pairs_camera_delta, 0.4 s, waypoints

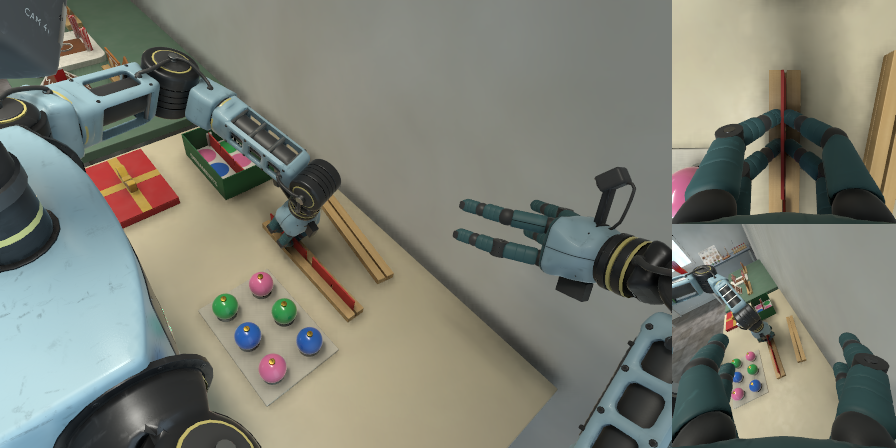R 215 -4 543, -48 -30 82, 87 -2 50, 112, tips 19 -66 131, 19 66 131, -19 66 131, -19 -66 131. L -101 20 910, -30 39 87, 77 -44 46, 0, tips 19 5 130, 19 -8 131, -19 -7 130, -19 6 130. Base. Camera 743, 7 -66 -75

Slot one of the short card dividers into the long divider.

L: position x=+3 y=-33 z=-31 rotation rx=+0.0 ry=+0.2 rz=+0.2 thumb thumb_x=+0 thumb_y=-14 thumb_z=-7 index index_x=+0 index_y=+22 index_z=-12 middle middle_x=+0 middle_y=+21 middle_z=-12 ring ring_x=+0 ring_y=-20 ring_z=-11 | base forward=+0 left=+0 turn_left=+0.0
